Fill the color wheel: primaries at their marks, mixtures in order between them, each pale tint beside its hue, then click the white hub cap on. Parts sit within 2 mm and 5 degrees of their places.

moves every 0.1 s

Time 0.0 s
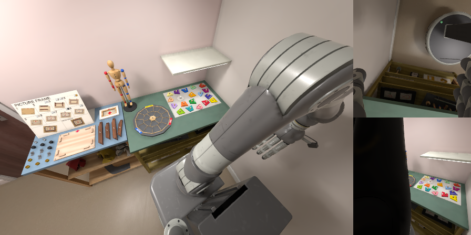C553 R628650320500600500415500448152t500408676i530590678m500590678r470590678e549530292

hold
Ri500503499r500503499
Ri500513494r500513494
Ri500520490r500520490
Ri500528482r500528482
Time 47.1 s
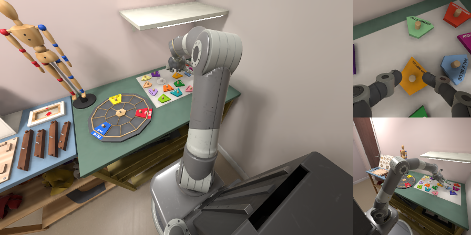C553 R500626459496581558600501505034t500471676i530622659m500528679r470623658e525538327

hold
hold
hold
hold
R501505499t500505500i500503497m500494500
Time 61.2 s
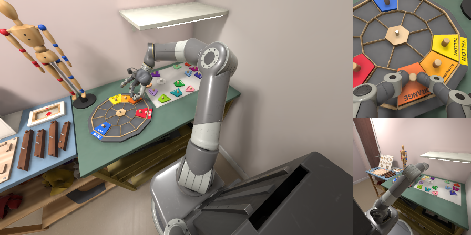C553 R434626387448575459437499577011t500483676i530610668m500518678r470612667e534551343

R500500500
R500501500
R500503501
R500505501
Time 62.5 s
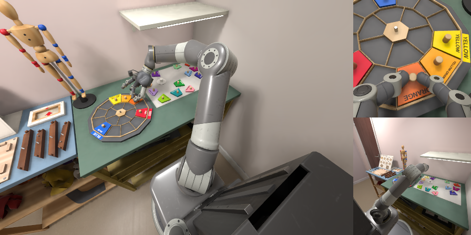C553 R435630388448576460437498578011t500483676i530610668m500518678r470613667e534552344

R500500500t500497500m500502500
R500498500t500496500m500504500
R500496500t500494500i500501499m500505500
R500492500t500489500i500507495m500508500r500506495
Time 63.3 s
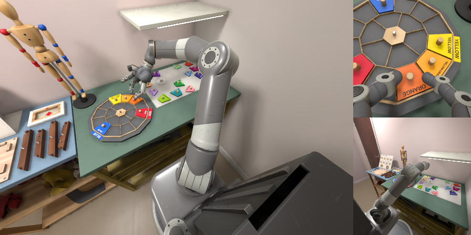C553 R435623390447576462439498579033t500471676i530621660m500527678r470619662e534550342

R511489533500516501500i500503498r500504496
R516493542500520501500r500503497
R519497549500524502500
R522500554501527502500
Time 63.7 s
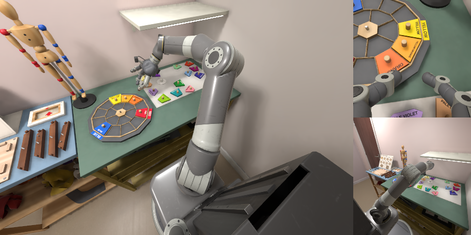C553 R442619409436574480467497594034t500470676i530624658m500527678r470624657e537550341

R526500557501530502500i500501499
R527500556501531502500
R528501555502531502500
R530501553503531502500i500502498
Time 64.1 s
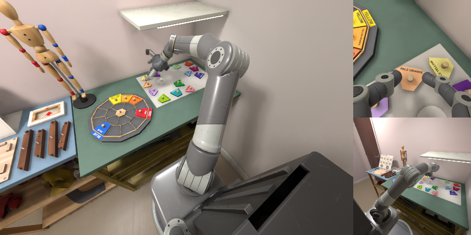C553 R453619435432573511512496599034t500470676i530623658m500528678r470624657e539549339

R532501551503531501500e499495494
R533501549502531501500
R534501548503531501500
R534500545503531500500
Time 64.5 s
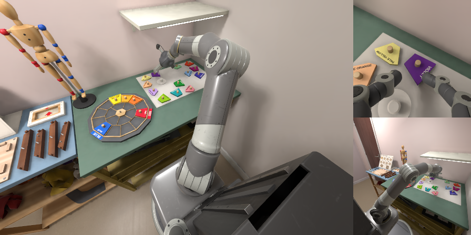C553 R468620458444571542555495583034t500470676i530623659m500528678r470624657e537547337

R536501543503531500500
R537502542503531500500
R539501541503531499500
R538500537503530499500
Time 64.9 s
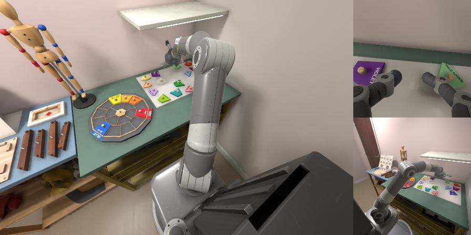C553 R485621477469570565587493549034t500470676i530623659m500528678r470624657e525546339

R537500533503528499500
R538500531502527499500
R539501531502527498500
R538501530502527498500
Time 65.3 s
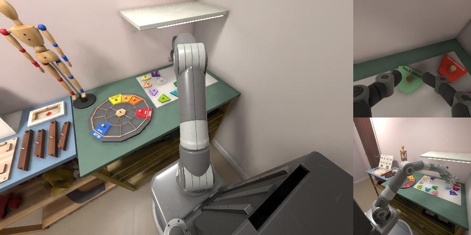C553 R504621492498568573599492510034t500470676i530623659m500528678r470624657e509552345

R539501528502527498500
R537501524502525497500
R530503519502520497500
R522505514502515498500
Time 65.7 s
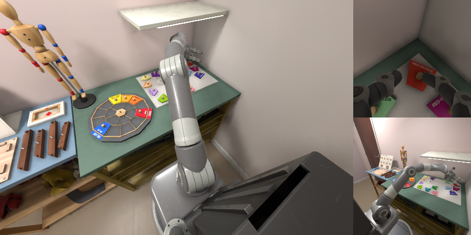C553 R520621502525567570596491475034t500470676i530623659m500528678r470624657e498567355

R517508510501511499500
R511509506500507499500
R507510503
R503507501501501499500
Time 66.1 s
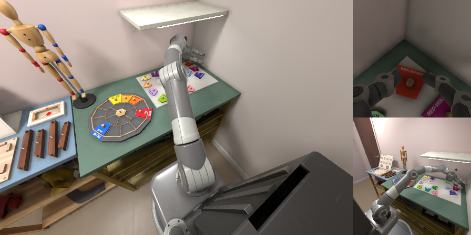C553 R525624505533566567593490464034t500470676i530623659m500528678r470624657e497575360

R501504500
hold
hold
hold
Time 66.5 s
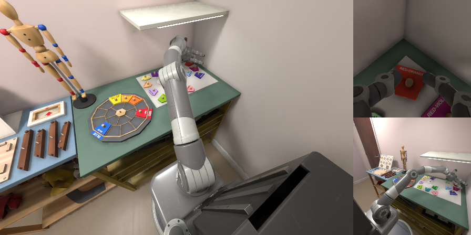C553 R526626506534565568592490463034t500470676i530623659m500528678r470624657e497575360

R499505500498500501500t500505500i500502498m500494500
R499510499497500502500
R500511500
R500508500t500505500m500494500
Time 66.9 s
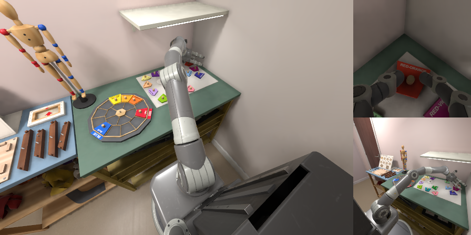C553 R525629505533568566593490464025t500474676i530622659m500522678r470624657e498577361

R499507500t500505500m500494500
R500505500t500505500m500494500
Rt500505500m500494500
R500501499t500505500m500494500
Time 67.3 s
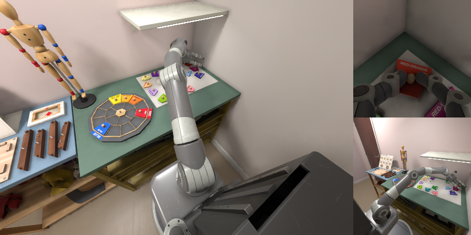C553 R525632505533568566593490464012t500480676i530622659m500515679r470624657e497577361

R500502500t500505500m500494500
R500503500t500501499m500496498
Rt500502499i500499500m500494497r500495505
R500503500i500497502r500493506
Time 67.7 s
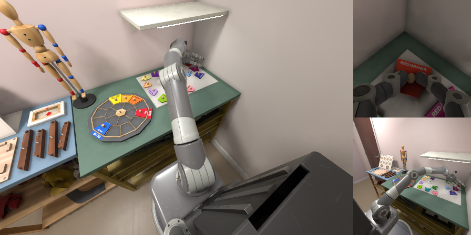C553 R525632505533567566593490464011t500481676i530620661m500515679r470623659e497577361

Ri500497503r500493506e504499501
Ri500499501r500494505
Rr500495504
R500501500
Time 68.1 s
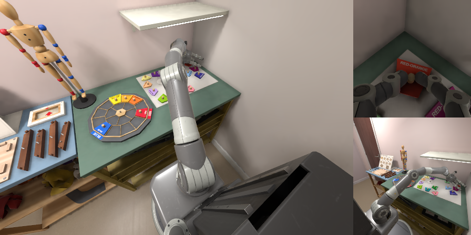C553 R526632505533567566593490464011t500481676i530617664m500515678r470615665e498577361

R500496500
R499489499499501500500
R497483495
R493482490500501500500
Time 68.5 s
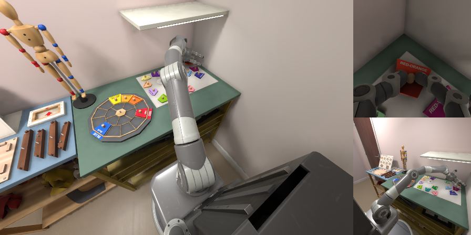C553 R525627504533568565592490463011t500480676i530617664m500514678r470614666e498575360

R487484482500502500500
R483488473500503500500
R477492464500503500500
R473495458500504499500
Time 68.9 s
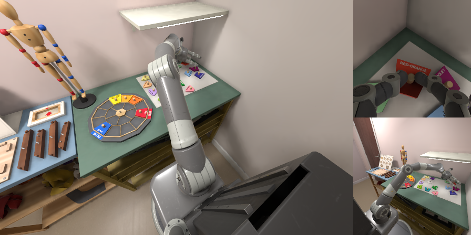C553 R516622491536567565591491459011t500480676i530617664m500514678r470614666e489564350

R468497453499505499500
R466498449499506500500
R467499448499506500500t500502499i500499501
R466500448499506499500m500498500r500499500
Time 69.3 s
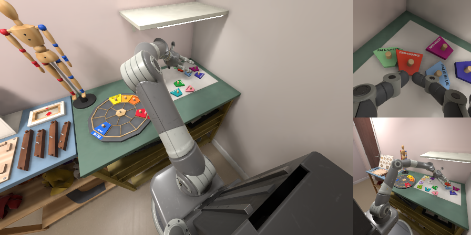C553 R504621471540567562588491453004t500482675i530617664m500510676r470614666e475553332

R466499448499506499500t500503501i500508493m500499502r500511491
R466498448499506500500m500499502
R466499448499506500500t500503501m500498501e482491459
R465500448499506499500t500505500e483493460
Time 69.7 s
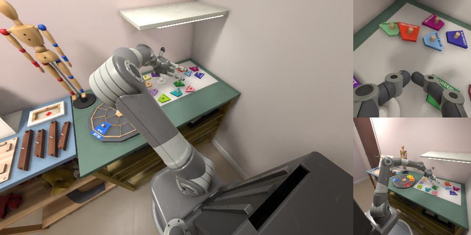C553 R487621445545568558584491446000t500485676i530624657m500508678r470624657e465548312

R468499453500506499500t500505500e486495464
R482499473t500505500e492499481
Rt500502499i500499501m500495498r500499501e497502496
Rt500503498i500496503m500494497r500496503
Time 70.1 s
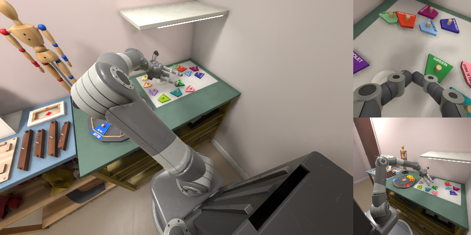C553 R481621435548567557581490442000t500488676i530624657m500508678r470624657e462546302

Ri500494505r500495505
R498499500i500494505m500494498r500495504
Rt500503499i500492506r500493505
R500500500r500494505
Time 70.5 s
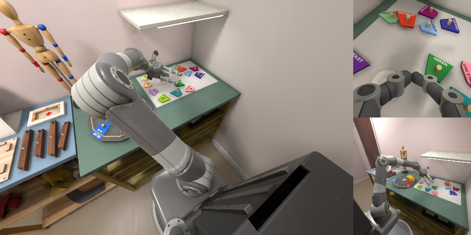C553 R480620435548567556581490442000t500488676i530616664m500507678r470617663e462546302

R502499504500498500500t500499500i500498502m500500499r500498502
R502498510500495501500t500490500i500506496m500512500r500505496
R503497518499490502500t500483500i500510492m500520500r500509493
R504497525499485502500t500484500i500507494m500519500r500508493
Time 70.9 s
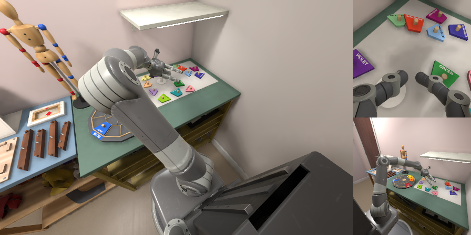C553 R481620440543568560586491449012t500481676i530620662m500516678r470619662e465545305

R507498532499481503500m500512500
R509499536498477503500t500495500i500503497e536488522
R511498532498478503500e535490521
R511499526499482502500e533492518
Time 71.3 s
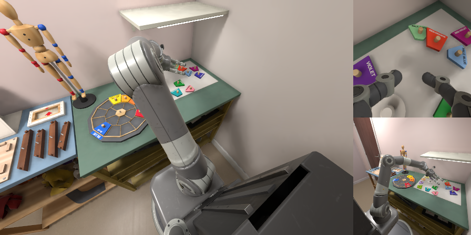C553 R484620455519571567598493481034t500470676i530622659m500528678r470624657e479540314

R510499522500483502500i500503497e533494518
R510499522499483503500e534496519
R512499520498484502500i500504496e535498519
R513500519499484502500e535500519
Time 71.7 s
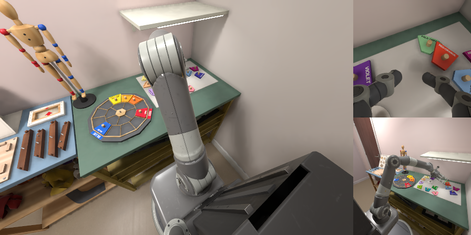C553 R489620465501573568600495505034t500470676i530622659m500528678r470624657e492539322

R513500518499484502500e533502519
R514499518498484502500i500503497e531505521
R516501518498483502500e531509523
R518501518498481502500i500503497e532513525
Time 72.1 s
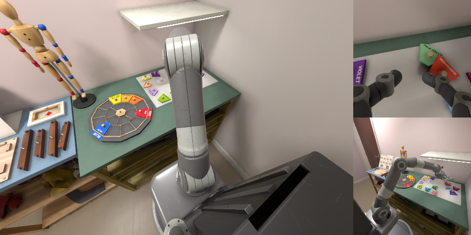C553 R495620473483575564595497530034t500470676i530621660m500528678r470624657e505542332

R521500519497480501500
R525501520497477501500
R528502519497476502500i500503497
R527503515497479502500
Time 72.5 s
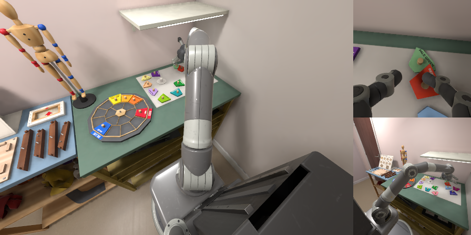C553 R504620480465577553583499556034t500470676i530621661m500528678r470624657e520552346

R522504510498483501500
R516506507499488501500i500503497
R511508504499492501500
R506509502i500503497
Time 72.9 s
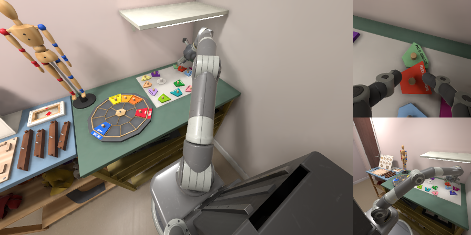C553 R511623483454578542569502572034t500470676i530619662m500528678r470624657e529565356

R502509501500499500500i500503497
R501505500i500503497
R500503500i500503497
Ri500503497
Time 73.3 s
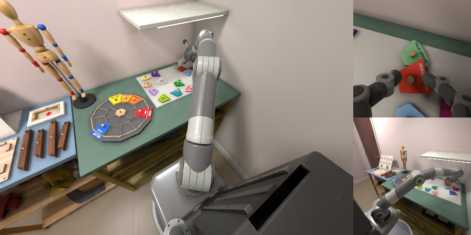C553 R512625483454578542569502573034t500470676i530617664m500528678r470624657e530566357

Ri500504496
Rt500505500i500509492m500496500
R500504498m500495500
R501508497t500506500
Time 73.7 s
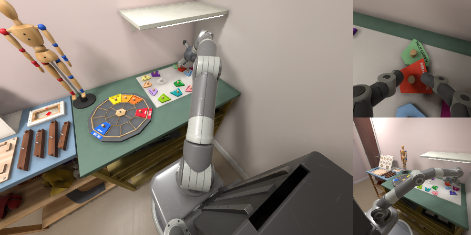C553 R512627483454578542569502572027t500474676i530620661m500524678r470624657e530565356

R501509498t500506500m500495500
R500508499t500505500m500495500
R500505500t500505500i500504496m500495500
R500503500t500505500m500495500
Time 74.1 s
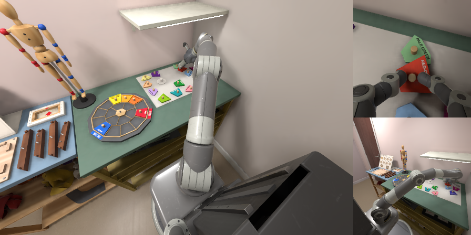C553 R512629483454578542569502572016t500479676i530620661m500519678r470624657e530565356

R500502500t500505500m500495500
Rt500505500m500495500
R500502499t500501500m500499500
R500504500t500503498i500504497m500496498r500498502
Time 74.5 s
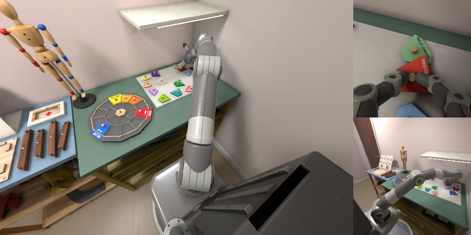C553 R512630482454578542569502572012t500482676i530620661m500517679r470624657e530565356

R500503500i500501499m500495498r500494505
Rt500504499i500499501m500494498r500493506
Rt500504499i500496503r500494505
Ri500495504r500494505
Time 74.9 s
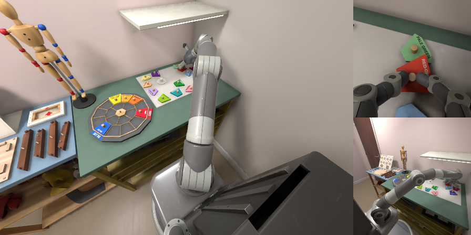C553 R512631482454578542569502572011t500482676i530619662m500517678r470618663e530565356

R500500500
R500494500i500496503r500497502
R499488499r500500499
R497483495
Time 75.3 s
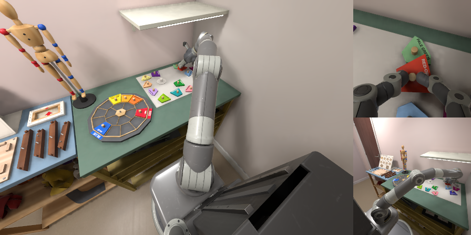C553 R511627482454578542569502572011t500483676i530614665m500517678r470614666e530565356

R494482490499501500500i500498501r500498501
R488484482499503500500i500498501r500496503
R482488473499504499500
R477492464499505498500i500498501
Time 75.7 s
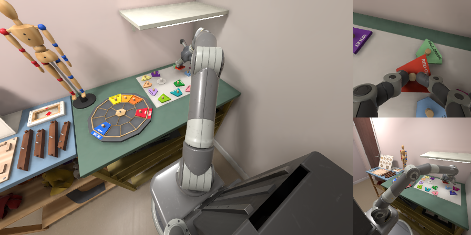C553 R507622474456579543572502570011t500483676i530612667m500517678r470611667e526554347

R473495458499506498500
R469497452498507498500
R467498448498507498500
R466499447498507498500
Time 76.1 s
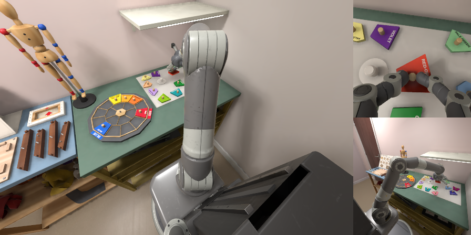C553 R492620451463580547580501560011t500483676i530611668m500517678r470610668e518537327

R466499447497507498500
R466499447497508498500
R466500448497508498500i500499501r500499500
R467499448497507498500
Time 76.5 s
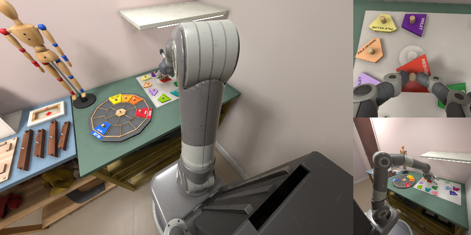C553 R477620427471583548587501550011t500483676i530610668m500517678r470609668e513528305

R466499448497507499500
R466499448497507499500
R466500448497507498500
R466499448497508498500
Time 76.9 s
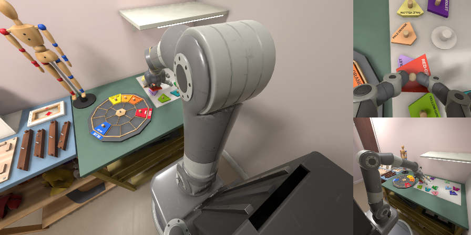C553 R462619404478585549592501540011t500483676i530610668m500517678r470609668e515525288

R466499449497508498500
R468499452497507499500
R471500456497506499500
R477502464498505499500
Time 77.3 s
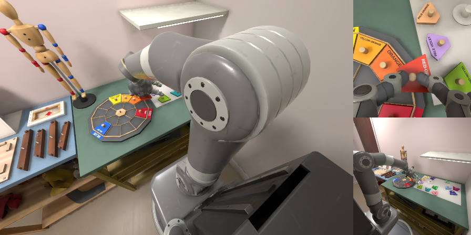C553 R451619385484586548595500531011t500483676i530610668m500517678r470609668e518524278

R481505472498505499500
R486509480
R491512487499502500500
R496513493
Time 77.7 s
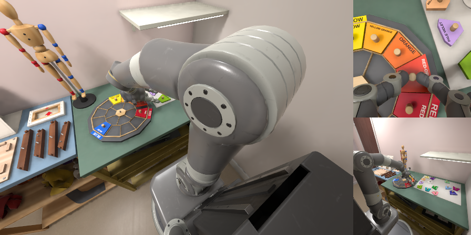C553 R445623375488587548597500525011t500483676i530610668m500517678r470609668e517524277

R498512497
R499508499
R500503500
hold
hold
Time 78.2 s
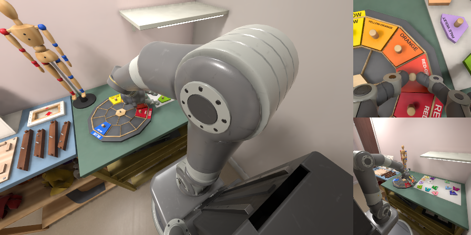C553 R444626374487587548597500525011t500483676i530610668m500517678r470609668e516524278

hold
hold
hold
R501500501
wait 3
R500502500500500501500
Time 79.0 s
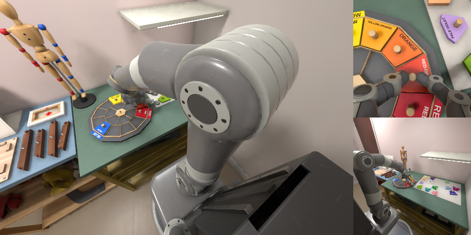C553 R444626375487587547597500525011t500483676i530610668m500517678r470609668e516524278

R500503500
R500504501500500501500
R500505500
R500505500
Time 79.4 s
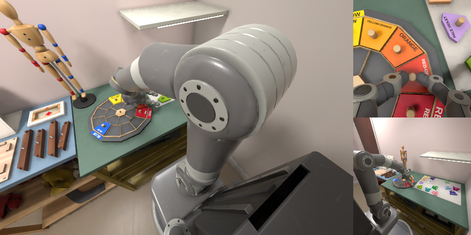C553 R444628375486587547597502525011t500483676i530610668m500517678r470609668e516524279

R500504500
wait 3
Rt500502500m500497499
Rt500499500m500499500
Rt500498500m500502500
Rt500497500m500503500
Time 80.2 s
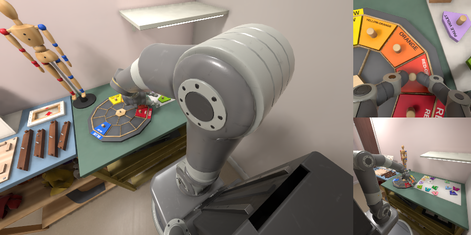C553 R444629375486587548597502525012t500482676i530610668m500517678r470609668e516524279

Rt500496500m500504500
Rt500491500i500504497m500508500r500504497
Rt500487500i500509493m500509500r500509494
Rt500486500i500512491m500509500r500512492
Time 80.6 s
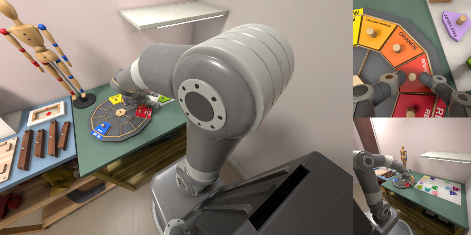C553 R444629375486587548597502525025t500476676i530613666m500524678r470613666e516524279

Rt500489500i500510492m500507500r500510493
Rt500498500i500507495m500506500r500506495
Rt500502500i500504497r500503497
hold
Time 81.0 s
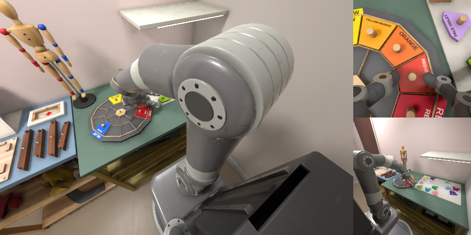C553 R444629375486587547597502525039t500468676i530624658m500529678r470623659e516524279

Rt500503500r500502498
R500499500m500501501
R500497500t500501500
R500496500m500498500
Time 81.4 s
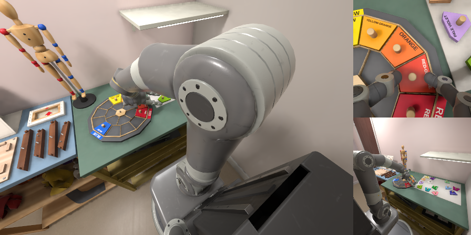C553 R444628375486587548597502525038t500470676i530624657m500531678r470624657e516524279

Rm500497500
Rm500497500
hold
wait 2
R500493500
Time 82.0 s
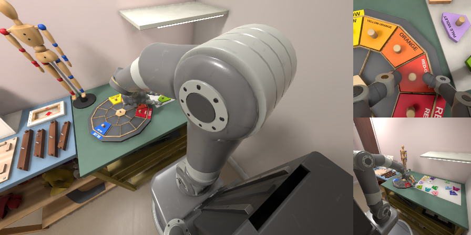C553 R444628375486587548597502525034t500470676i530624657m500528678r470625657e516524279

R501487501
R504483504500501500500
R508483509500502500500
R514486517500503500500
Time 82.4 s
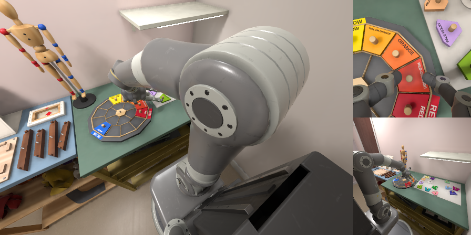C553 R445622376487587548597502524034t500470676i530624657m500528678r470625657e518524277

R521490525501505500500
R528495533501507500500
R533497538501507500500
R538499544502508499500
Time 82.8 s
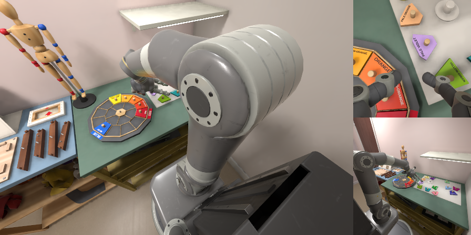C553 R458619391491587549599502515034t500470676i530624657m500528678r470625657e517524280

R541500547502509499500
R541501547502510499500
R541501548502510500500
R541501548502509500500
